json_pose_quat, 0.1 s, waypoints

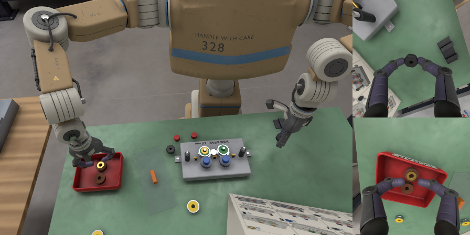R 411 -446 37, -1 0 -100, -35 94 0, 25, tips 0 -21 130, 0 20 131. L 341 152 89, 0 0 -100, -88 48 0, 25, tips 0 21 146, 0 -21 147. Base. Camera 702 -147 731, -56 -5 -82, -3 100 -5
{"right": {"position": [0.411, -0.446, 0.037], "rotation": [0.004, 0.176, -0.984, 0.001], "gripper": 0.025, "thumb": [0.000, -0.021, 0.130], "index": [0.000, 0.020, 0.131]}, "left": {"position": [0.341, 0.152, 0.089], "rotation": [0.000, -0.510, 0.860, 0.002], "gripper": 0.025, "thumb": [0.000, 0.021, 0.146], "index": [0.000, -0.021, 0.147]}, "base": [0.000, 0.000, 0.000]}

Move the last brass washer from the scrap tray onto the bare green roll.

{"right": {"position": [0.411, -0.445, 0.033], "rotation": [0.001, 0.171, -0.985, 0.000], "thumb": [0.000, -0.022, 0.130]}, "left": {"position": [0.341, 0.153, 0.088], "rotation": [0.000, -0.510, 0.860, 0.001], "gripper": 0.011, "thumb": [0.000, 0.005, 0.140], "index": [0.000, 0.002, 0.138]}}
